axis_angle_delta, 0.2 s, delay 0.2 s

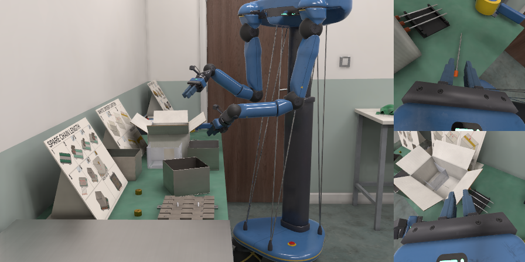R 485 -287 266, 82 8 -57, 10 -99 0, 19. L 420 -151 66, 0 -79 -61, -100 0 0, 26. Base. Camera 1817 1540 512, -60 -78 -19, -79 61 -1

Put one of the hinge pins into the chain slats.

right position: 0.0 0.0 0.0
left position: 0.0 0.0 -2.8
base: 0.0 0.0 0.0
